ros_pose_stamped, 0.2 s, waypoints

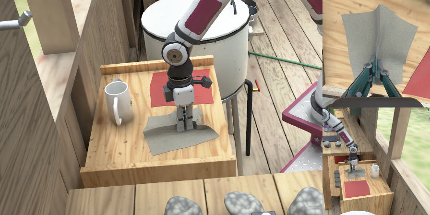R 641 -310 822, 1 1 -100, -54 -84 -1, 2. Camera 1289 338 1590, -52 -60 -61, -69 71 -10
pose: {position: {x: 0.6409, y: -0.3100, z: 0.8219}, orientation: {x: -0.960, y: 0.279, z: -0.002, w: 0.004}}
gripper: {position: 0.0022}

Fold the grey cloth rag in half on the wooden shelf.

pose: {position: {x: 0.6429, y: -0.3074, z: 0.8391}, orientation: {x: -0.960, y: 0.278, z: -0.002, w: 0.003}}
gripper: {position: 0.0018}
